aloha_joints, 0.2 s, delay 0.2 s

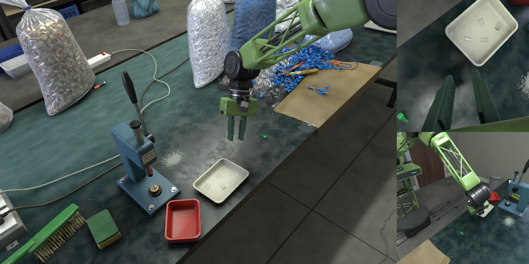R joints -2 61 70 27 64 11, 1011 137 78, -21 40 -89, 45 85 28, 27. Torso joints 645. Base. Camera 525 690 753, 59 -48 -65, -69 -71 -10
[-0.040, 1.073, 1.223, 0.477, 1.112, 0.198, 0.26, 0.645, 0.000, 0.000, 0.000]

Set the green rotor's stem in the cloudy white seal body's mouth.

[-0.016, 0.997, 1.397, 0.193, 0.824, 0.034, 0.31, 0.645, 0.000, 0.000, 0.000]
